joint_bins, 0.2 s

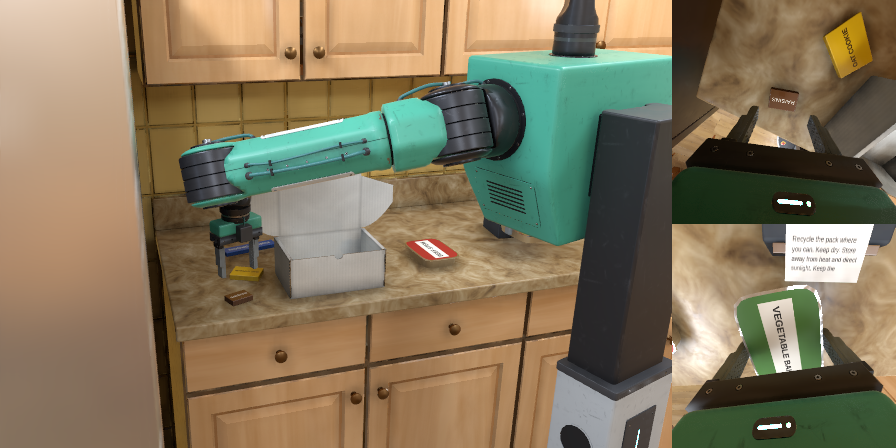R joints 52 74 -80 116 68 -71 55, 439 -395 75, 0 1 -100, -18 -98 -1, 102. L joints 68 58 -88 90 78 -73 39, 593 398 84, 0 -1 -100, 10 -100 1, 73. Torso joints 840. Base. Camera -719 1013 710, 78 -53 -34, -56 -83 1

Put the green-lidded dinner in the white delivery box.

137 110 124 133 124 115 131 231 128 128 128 128 128 129 128 169 129 128 128 128
